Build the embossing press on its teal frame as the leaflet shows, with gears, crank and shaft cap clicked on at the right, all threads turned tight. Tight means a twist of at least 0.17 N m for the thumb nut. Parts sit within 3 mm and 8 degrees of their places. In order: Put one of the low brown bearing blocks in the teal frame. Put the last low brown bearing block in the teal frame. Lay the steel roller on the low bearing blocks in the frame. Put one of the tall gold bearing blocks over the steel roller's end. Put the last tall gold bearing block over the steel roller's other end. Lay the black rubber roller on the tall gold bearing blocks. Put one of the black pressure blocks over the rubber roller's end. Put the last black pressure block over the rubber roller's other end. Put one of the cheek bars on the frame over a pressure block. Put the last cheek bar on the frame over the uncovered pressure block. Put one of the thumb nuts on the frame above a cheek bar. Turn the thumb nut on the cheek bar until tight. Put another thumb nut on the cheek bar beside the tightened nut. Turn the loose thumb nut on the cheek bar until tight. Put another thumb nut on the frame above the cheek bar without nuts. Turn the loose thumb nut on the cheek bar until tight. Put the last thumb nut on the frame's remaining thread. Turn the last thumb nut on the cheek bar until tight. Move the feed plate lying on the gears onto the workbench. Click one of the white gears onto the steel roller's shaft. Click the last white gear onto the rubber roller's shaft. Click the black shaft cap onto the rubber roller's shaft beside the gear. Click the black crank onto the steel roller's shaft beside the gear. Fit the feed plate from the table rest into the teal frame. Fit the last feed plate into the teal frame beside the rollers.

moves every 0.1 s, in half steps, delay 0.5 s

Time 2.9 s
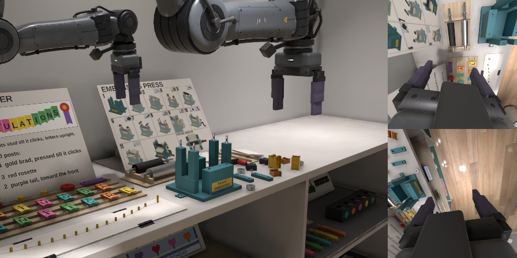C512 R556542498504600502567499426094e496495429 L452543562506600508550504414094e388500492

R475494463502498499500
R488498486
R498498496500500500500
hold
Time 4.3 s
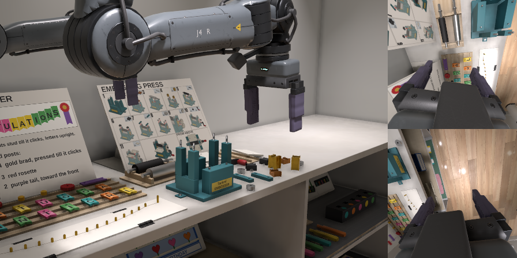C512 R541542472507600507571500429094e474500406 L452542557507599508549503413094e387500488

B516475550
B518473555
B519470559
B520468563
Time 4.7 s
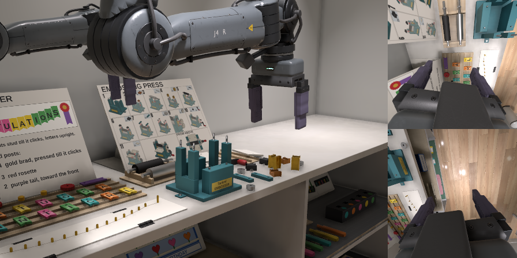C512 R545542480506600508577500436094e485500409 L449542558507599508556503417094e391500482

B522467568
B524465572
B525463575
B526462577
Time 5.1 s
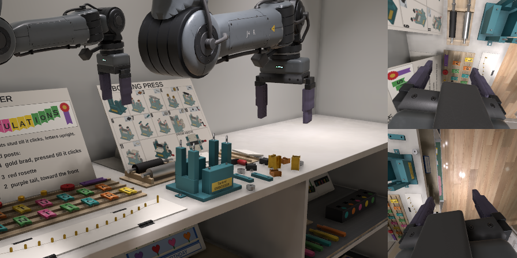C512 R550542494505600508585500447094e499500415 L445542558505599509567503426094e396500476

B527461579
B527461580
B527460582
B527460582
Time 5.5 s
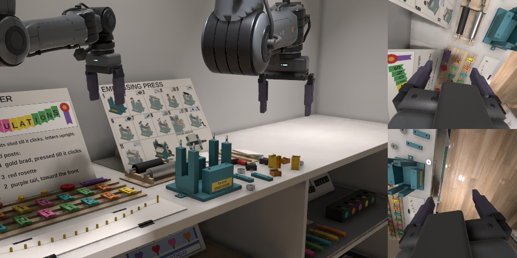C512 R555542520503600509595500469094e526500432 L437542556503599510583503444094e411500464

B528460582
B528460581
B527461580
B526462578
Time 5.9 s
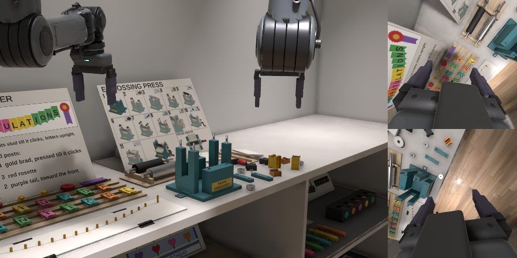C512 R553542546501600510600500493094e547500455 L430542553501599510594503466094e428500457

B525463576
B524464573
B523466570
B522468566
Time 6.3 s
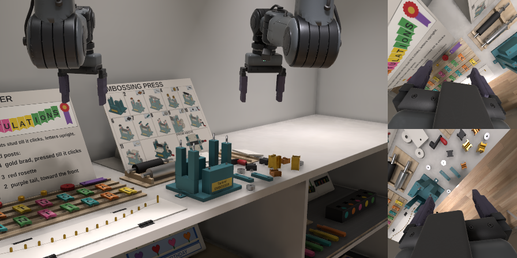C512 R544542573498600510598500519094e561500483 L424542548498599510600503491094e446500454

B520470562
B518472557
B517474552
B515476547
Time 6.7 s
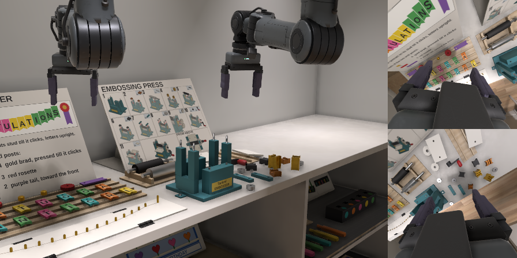C512 R532542591496600509592500538094e567500503 L419542542496599510599503512094e458500455

B513479541
B511482535
B509486529
B507489523
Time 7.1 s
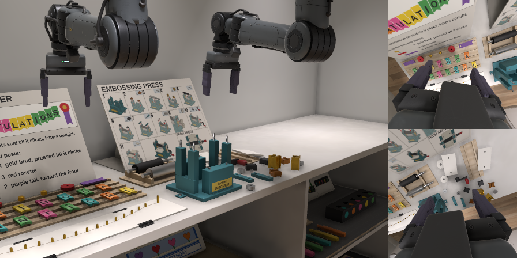C512 R518542607494600508583500556094e569500527 L416542536494599509595503531094e471500458

B505492516
B503495509
hold
hold
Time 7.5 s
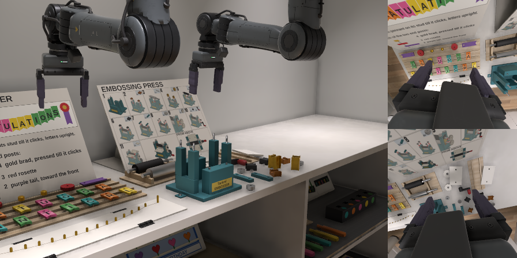C512 R506542615493600507575500566094e568500543 L415542532493599508590503543094e480500462

hold
E489501
E464503
E430506
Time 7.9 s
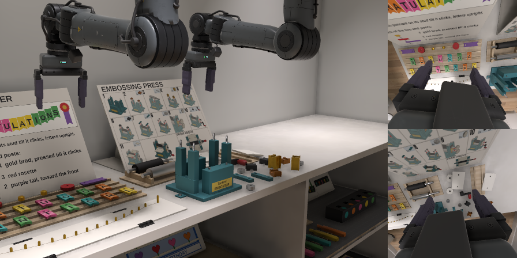C512 R501542618493600507571500570094e566500549 L415542531492599507588503548094e483500464

E399509
E377511
E369512
E376511
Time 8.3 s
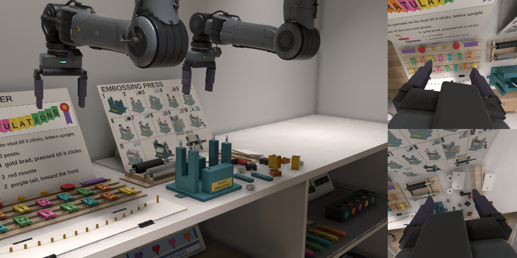C512 R501542618493600507571500570094e566500549 L415542531492599507588503548094e483500464

E398509
E431506
hold
hold
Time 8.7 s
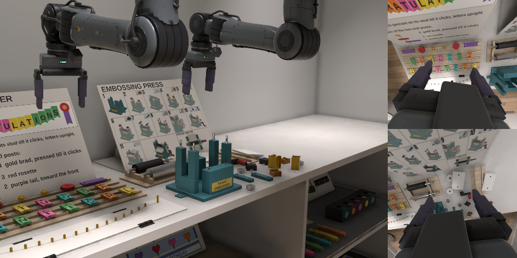C512 R501542618493600507571500570094e566500549 L415542531492599507588503548094e483500464

hold
hold
hold
hold
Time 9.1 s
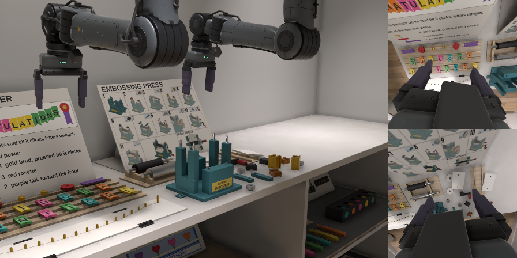C512 R501542618493600507571500570094e566500549 L415542531492599507588503548094e483500464

R502500498
R512504490
R525512478500500500460
R548526464500502500460
R568538452498506500460
R579550448496512499500
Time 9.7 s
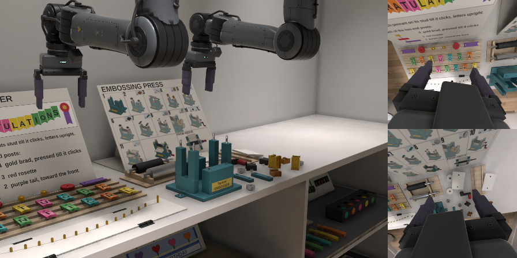C512 R501542618493600507571500570094e567500549 L415542531492599507588503548094e483500464

R581556450496518499460
R582562453496522497472
R582564455496522497500
R581566459496522497500
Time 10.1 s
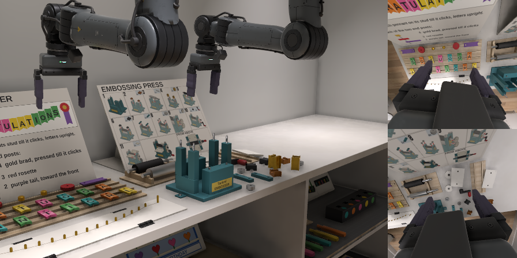C512 R509546612493600507572500569089e575499540 L415542531493599507588503548094e483500464

R582566457496524497500
R582564457496524497500
R581566459496524497500
R579566458496524497500e506482469
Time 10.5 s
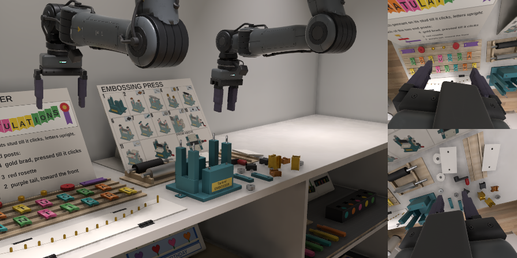C512 R528559601495600505581501558039e586493526 L415542531493599507588503548094e483500464

R577562460496522497500e516484483
R563554469496518497500
R538546481498512498500
R516532491
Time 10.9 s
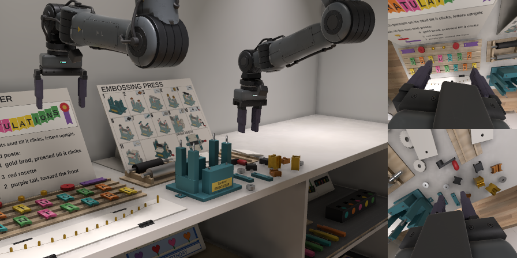C512 R546574592498600502591501542039e588487515 L415542531493599507588503548094e483500464

R507518497
R500508500500500500500
hold
R498502500
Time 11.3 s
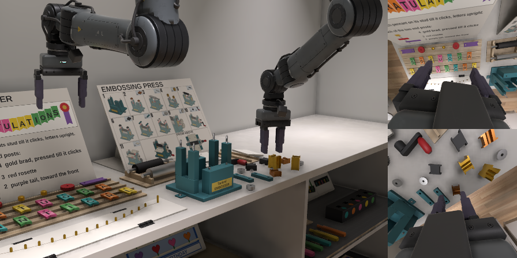C512 R561587584500600500596500528039e590485513 L415542531493599507588503548094e483500464

hold
hold
hold
R502510500
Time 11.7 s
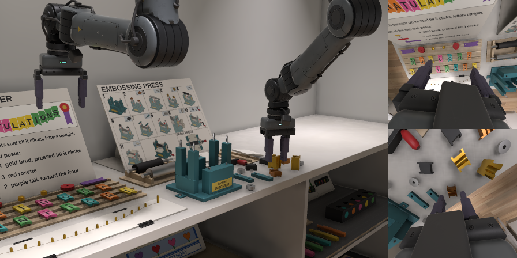C512 R562591583500600500596500527039e590486514 L415542531492599507588503548094e483500464

R502520498
R500530498
R500534498
R500528500
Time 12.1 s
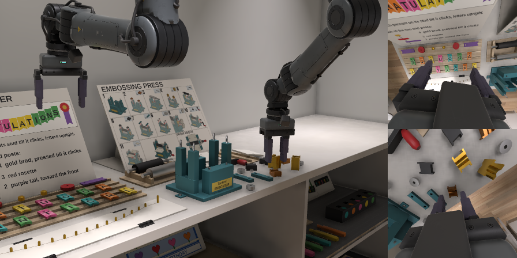C512 R562591583500600500596500527039e590486514 L415542531492599507588503548094e483500464

R500518500
R500508500
hold
R500500500
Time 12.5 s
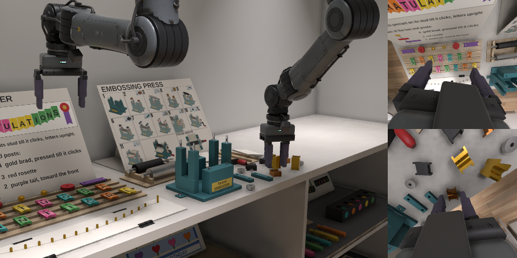C512 R562597583500600500596500527039e590487517 L415542531492599507588503548094e483500464

R500500500500500500461
hold
hold
hold
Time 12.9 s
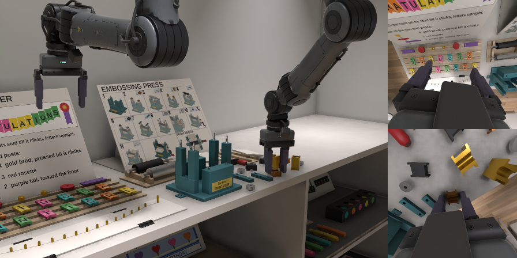C512 R562600583500600500596500527039e590488518 L415542531492599507588503548094e483500464

hold
hold
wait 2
R500480500
R500458500
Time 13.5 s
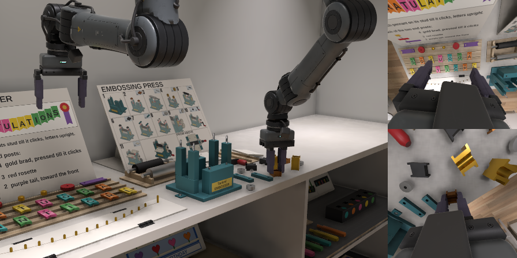C512 R562600583500600500596500527025e590488518 L415542531492599507588503548094e483500464

R502426498e514478468
R498398500e527470464
R494386497500498500500e531466467
R484386489500496500500e526470472
R457408471500490500500e541472489
R427434455500484500500e572476526
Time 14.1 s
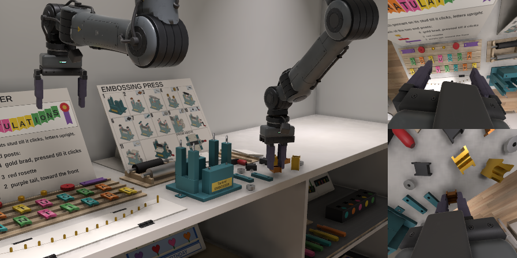C512 R562593583500600500596500527025e591485513 L415542531493599507588503548094e483500464

R411460444498482500500e598490582
R406480437498480502500
R403490433500478502500
R398492427498478502500
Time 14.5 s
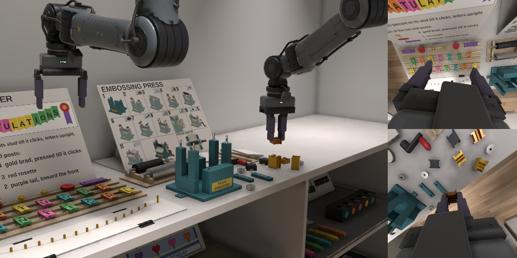C512 R559568581500600501596500529025e600478508 L415542531493599507588503548094e483500464

R399490432498478500500
R396490429498478500500
R397490433500476500500
R395490431498476502500
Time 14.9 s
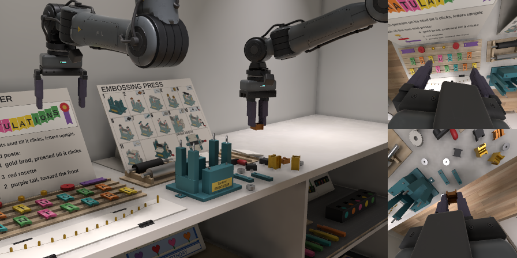C512 R540560568500600500591500542025e618479536 L415542531493599507588503548094e483500464

R401496434498478502500
R409504442500480502500
R436524461500486502500
R467544479
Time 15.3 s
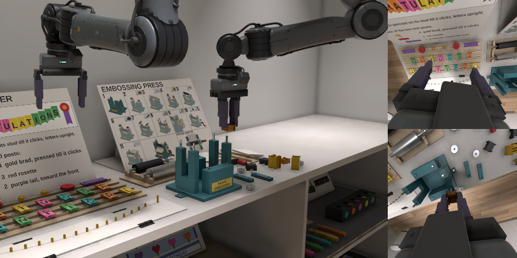C512 R518558553501600500582499557025e604491559 L415542531492599507588503548094e483500464

R489542492500498500500
R496526499
R498512502
hold
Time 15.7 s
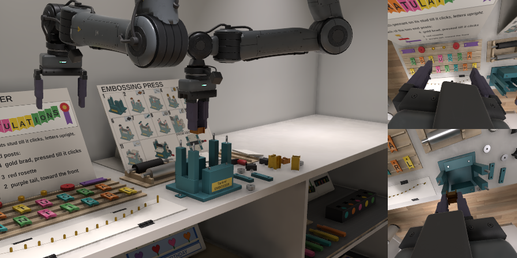C512 R498559539500600500572500570025e585498559 L415542531492599507588503548094e483500464

hold
R500500500
hold
hold
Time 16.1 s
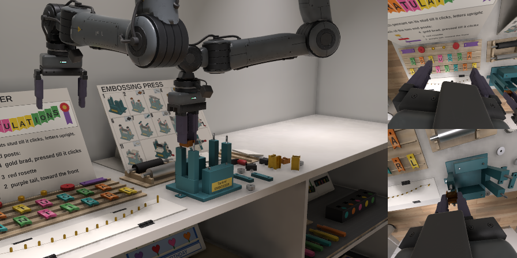C512 R495566538500600500570500571025e582499559 L415542531492599507588503548094e483500464

hold
R500502500
R502506500
R502508500
R502508500
R500508500
hold
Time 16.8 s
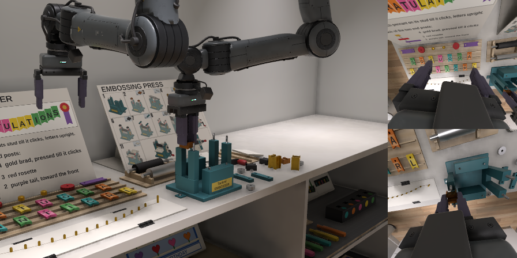C512 R495567538500600500570500571025e582499559 L415542531492599507588503548094e483500464

hold
hold
R500514500
R500528500
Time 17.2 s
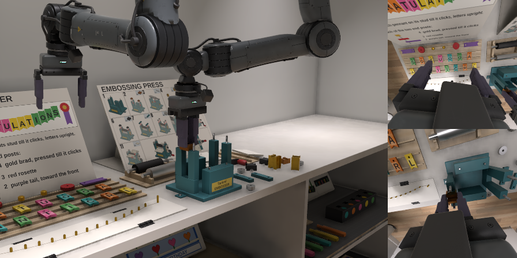C512 R495569538500600500570500571025e582499559 L415542531492599507588503548094e483500464

R500540500
R500548500
R500552500
R500548500
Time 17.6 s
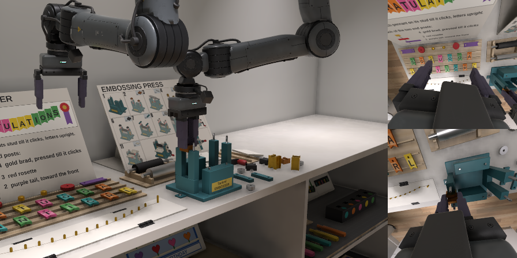C512 R495571538500600500570500571025e582499559 L415542531492599507588503548094e483500464

R500536500
R500522500
hold
R500502500
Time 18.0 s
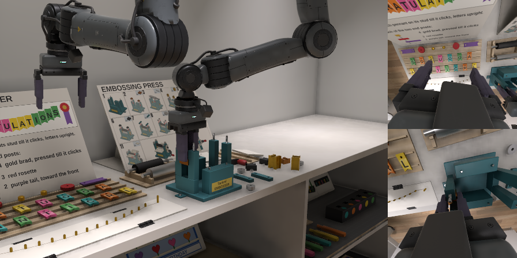C512 R495581538500600500570500571025e579499558 L415542531492599507588503548094e483500464

hold
hold
R500500500500500500510
R500500500500500500508
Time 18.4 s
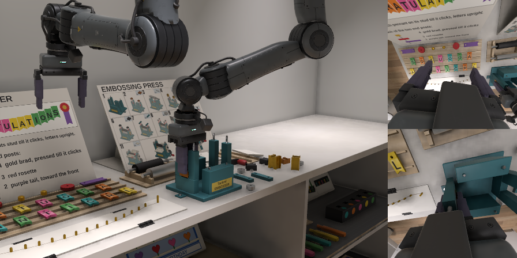C512 R495586538500600500570500571025e578499558 L415542531492599507588503548094e483500464

hold
hold
hold
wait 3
R500482500
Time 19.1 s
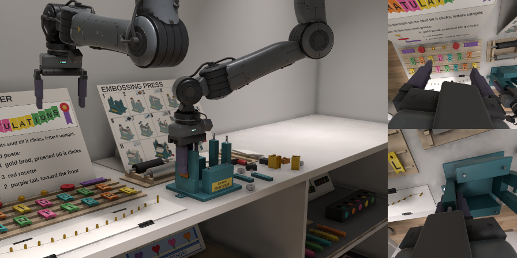C512 R495587538500600500570500571033e578499558 L415542531492599507588503548094e483500464

R500458500
R502424500
R500406500
R500436500
R500480500
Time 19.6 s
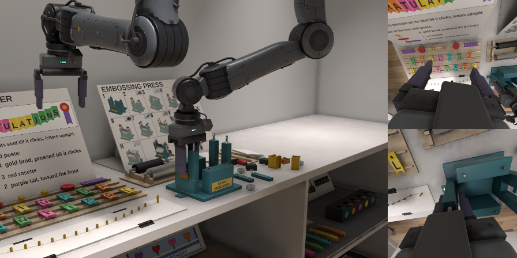C512 R495585538500600500570500571033e578499558 L415542531492599507588503548094e483500464

R500498500e493502507
Re490502508
hold
R506486503498502500506
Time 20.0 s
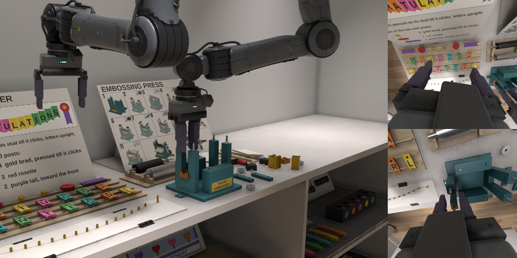C512 R495570538499600500571500571033e582499559 L415542531493599507588503548094e483500464

R515446515498510500500e526496472
R534430535500520500500e548490464
R558458560500534500500
R577492576500546498500
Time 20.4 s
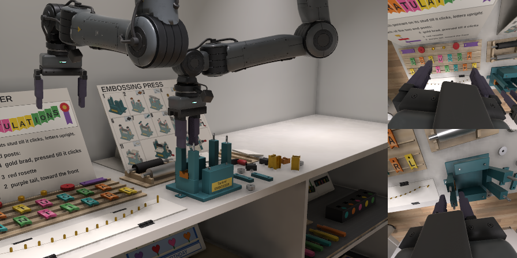C512 R495569538500600500570500571033e581499560 L415542531492599507588503548094e483500464

R586512584500552498500
R585522586502552500500
R585524588502552500500
R583524589500552500500
